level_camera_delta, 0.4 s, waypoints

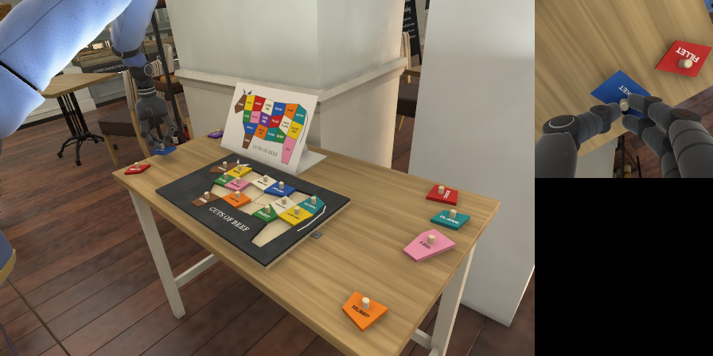R -446 459 1152, 1 100 0, -99 1 -15, 3, tips 0 -14 176, 15 13 179, -15 8 177. Base. Camera 529, -5 49 87, 100 10 0

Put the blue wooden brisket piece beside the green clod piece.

R595478394498512502497t500503499i500495498m500501501 B500500500
